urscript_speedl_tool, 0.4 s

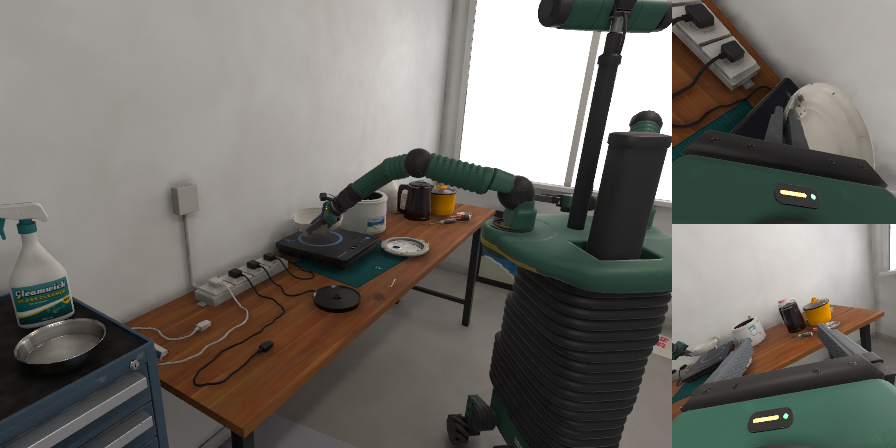R 851 493 1793, -67 8 74, 74 15 66, 110. L -94 610 1683, -66 68 33, 9 -37 93, 7. Base. Camera 748, 1 33 94, 100 -2 0

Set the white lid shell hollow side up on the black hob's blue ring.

speedl(in_tool([0.000, 0.000, 0.000, 0.00, 0.00, 0.00]), a=5) # right
rq_move(0) # right
speedl(in_tool([-0.026, -0.016, 0.030, 0.00, 0.00, 0.00]), a=5) # left
rq_move(254) # left
set_base([0.000, 0.000, 0.000])
